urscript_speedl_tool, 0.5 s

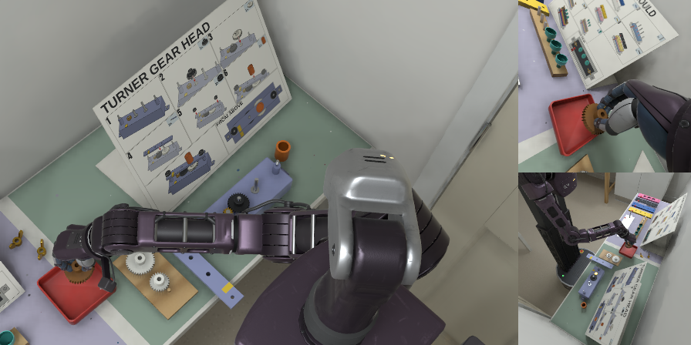R -232 1214 451, 0 100 0, -98 0 19, 13, tips 13 27 104, 20 52 105, 5 53 105, -8 36 47, -18 35 42. Base. Camera 1323, 7 88 47, 100 -8 0

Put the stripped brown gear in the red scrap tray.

speedl(in_tool([0.009, 0.011, 0.056, -0.01, 0.00, -0.07]), a=5)
rq_move(254)
set_thumb([0.000, 0.000, 0.000])
set_index([0.000, 0.000, 0.000])
set_middle([0.000, 0.000, 0.000])
set_ring([0.000, 0.000, 0.000])
set_little([0.000, 0.000, 0.000])
set_base([0.000, 0.000, 0.000])
